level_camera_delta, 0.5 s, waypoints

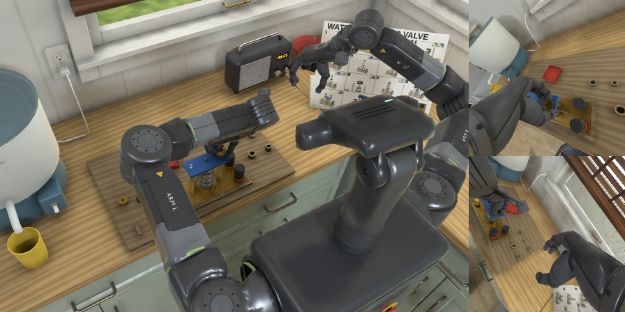R 228 693 866, 1 100 1, -88 0 48, 52, tips 15 13 124, 24 80 125, 6 81 125, -10 40 66, -22 39 60. L 2 843 749, 2 100 1, 94 -1 -33, 19, tips 14 -30 124, 24 -63 125, 6 -65 125, -10 -41 58, -21 -40 53. Base. Camera 994, 3 75 66, 100 -5 0

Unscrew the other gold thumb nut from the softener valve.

R500499500t500500500i500499500m500500500r500500500l500500500 L500499500498371501486t501495499i500502500m500501500r500499498l500499499 B500500500
